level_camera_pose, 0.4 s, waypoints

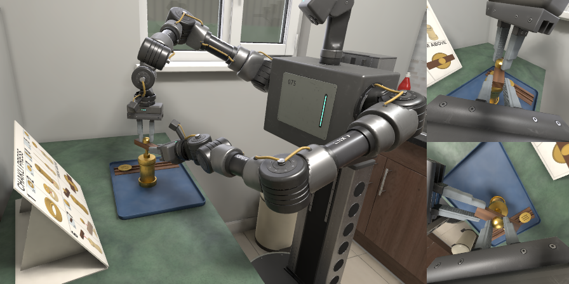R -208 396 969, 0 100 0, -100 0 -1, 24. L -169 420 937, -75 29 59, 62 0 78, 23. Camera 577, 2 38 92, 100 -5 0
R448599492500600500400500499024 L458605484425529559562500578023

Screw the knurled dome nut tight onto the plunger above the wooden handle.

R448600492500600500426500567014 L457605484425529559562500579013
